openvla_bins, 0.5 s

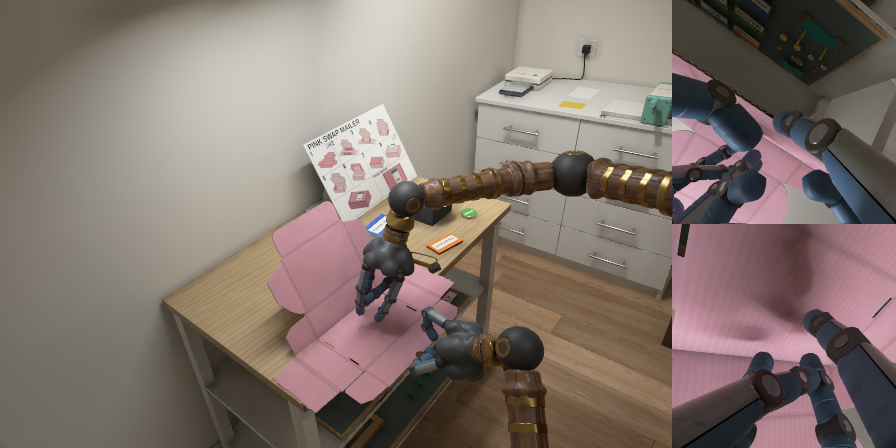R 97 198 1205, -22 90 37, -86 0 -50, 0, tips 0 29 159, 32 6 189, -1 37 190, -32 3 189. L 219 295 1127, -40 24 88, 40 91 -7, 15, tips 0 0 178, 34 0 132, 0 -35 132, -35 0 132. Base. Camera 1683, -10 -84 -54

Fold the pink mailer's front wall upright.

122 129 137 126 71 108 0 128 128 128 128 128 128 128 128 128 128 128 128 117 123 137 128 128 128 19 128 128 129 128 128 128 128 128 128 128 128 128 128 128 128
